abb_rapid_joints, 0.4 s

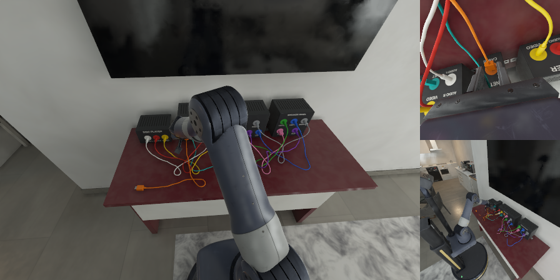R joints -25 48 79 -38 25 57, 649 206 63, 59 -2 -81, 3 100 0, 31. Torso joints 403. Base. Head -6 46. Camera 22 146 676, 69 -7 -72, -10 -100 0
MoveAbsJ [-24.5,48.0,78.5,-37.5,25.1,56.6], vmax, fine, tool0;
g_MoveTo 30.8;
Set_torso [402.7];
Set_base [0.0,0.0,0.0];
Set_head [-5.7,45.7];

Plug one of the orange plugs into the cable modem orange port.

MoveAbsJ [-25.7,35.9,84.7,-23.0,30.6,38.4], vmax, fine, tool0;
Set_base [0.3,0.0,0.0];
